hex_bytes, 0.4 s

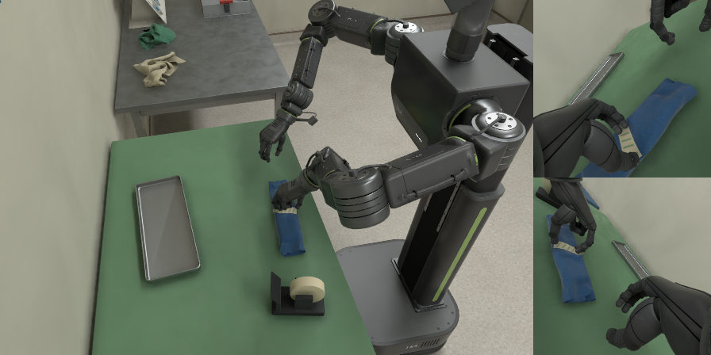R 4 845 953, -10 99 -9, -73 -14 -67, 31, tips 12 17 104, 20 61 105, 5 61 105, -8 34 55, -18 33 50. L 49 877 772, -1 100 0, 100 1 -3, 35, tips 12 -16 105, 20 -63 105, 5 -63 106, -8 -34 56, -18 -33 50. Base. Camera 912, -1 70 71, 100 2 0

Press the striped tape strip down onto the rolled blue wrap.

8008008008008008009DF8008008008008008008008008008008008008008008008017FC7D8800800800911800800800800800800800800800800800800800800800800800800
